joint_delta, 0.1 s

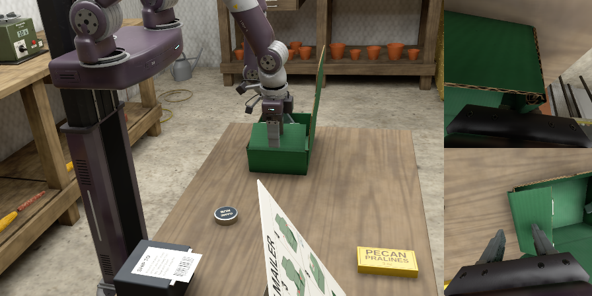R joints -5 47 29 77 14 28 -9, 491 -125 121, -1 11 -99, -3 99 11, 55. L joints -11 65 24 94 14 -36 -3, 498 134 31, 54 4 -84, -1 100 4, 14. Torso joints 831. Base. Camera 715 -1188 640, -30 84 -45, 95 30 -8

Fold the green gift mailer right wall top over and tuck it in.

R557526531456686529278525 L494516507491516464484491 B500500500
